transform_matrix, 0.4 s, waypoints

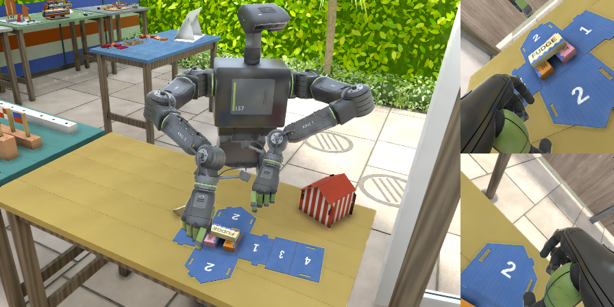R 681 -199 882, -6 3 -100, 94 -34 -7, 35, tips 15 12 113, 15 81 112, 6 44 75, -10 40 66, -21 39 60. L 480 -17 847, 4 -1 -100, -90 44 -4, 36, tips 15 -11 113, 15 -81 112, 6 -43 75, -10 -40 66, -21 -39 60. Base. Camera 1516 -239 1578, -88 10 -46, 9 99 5
right matrix: 0.337 0.939 -0.061 0.681 0.941 -0.336 0.030 -0.199 0.007 -0.068 -0.998 0.882; gripper: 0.035; thumb: 0.015 0.012 0.113; index: 0.015 0.081 0.112; middle: 0.006 0.044 0.075; ring: -0.010 0.040 0.066; little: -0.021 0.039 0.060
left matrix: -0.438 -0.898 0.035 0.480 -0.899 0.438 -0.011 -0.017 -0.006 -0.036 -0.999 0.847; gripper: 0.036; thumb: 0.015 -0.011 0.113; index: 0.015 -0.081 0.112; middle: 0.006 -0.043 0.075; ring: -0.010 -0.040 0.066; little: -0.021 -0.039 0.060
base: 0.000 0.000 0.000

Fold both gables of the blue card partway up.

right matrix: 0.305 0.949 -0.075 0.714 0.952 -0.304 0.033 -0.222 0.009 -0.082 -0.997 0.821; gripper: 0.034; thumb: 0.015 0.013 0.109; index: 0.015 0.080 0.110; middle: 0.006 0.043 0.075; ring: -0.010 0.041 0.066
left matrix: -0.435 -0.900 0.038 0.448 -0.900 0.435 -0.013 -0.077 -0.004 -0.040 -0.999 0.823; gripper: 0.033; thumb: 0.015 -0.014 0.109; index: 0.015 -0.081 0.111; middle: 0.006 -0.043 0.074; ring: -0.010 -0.040 0.067
